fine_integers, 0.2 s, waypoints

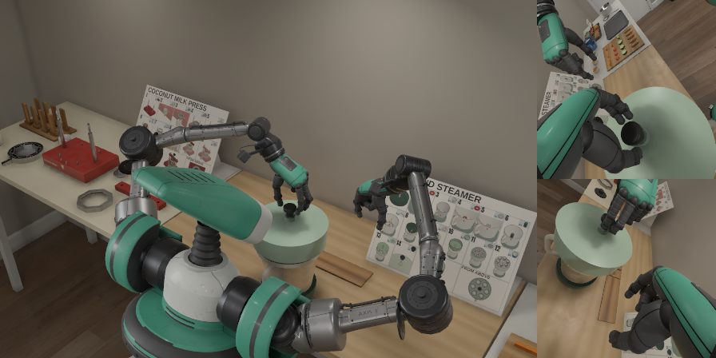R 476 -193 313, -1 -1 -100, 27 96 -1, 35, tips 15 12 125, 15 81 126, 6 44 74, -10 40 66, -21 39 60. L 420 13 302, 0 1 -100, -9 100 1, 43, tips 15 -18 124, 23 -75 126, 6 -75 125, -10 -40 65, -21 -39 59. Base. Camera -665 -751 1234, 67 51 -54, 60 -80 -2
47578,-19335,31307,-4308,-31078,165,3496,1457,1211,12461,1508,8059,12570,638,4355,7379,-1002,3986,6592,-2124,3868,6002,42037,1347,30210,1414,-31367,-173,4253,1485,-1788,12423,2334,-7536,12573,607,-7544,12494,-985,-4045,6532,-2132,-3892,5903,0,0,0

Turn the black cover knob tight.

47585,-19407,31304,-4244,-31073,51,3577,1475,1166,12458,1510,8076,12571,639,4351,7308,-1006,3996,6607,-2173,3957,5935,42043,1250,30258,9035,-30098,-74,4313,1434,-1738,12454,2331,-7531,12575,604,-7479,12487,-986,-4041,6579,-2081,-3914,5969,-61,7,-1
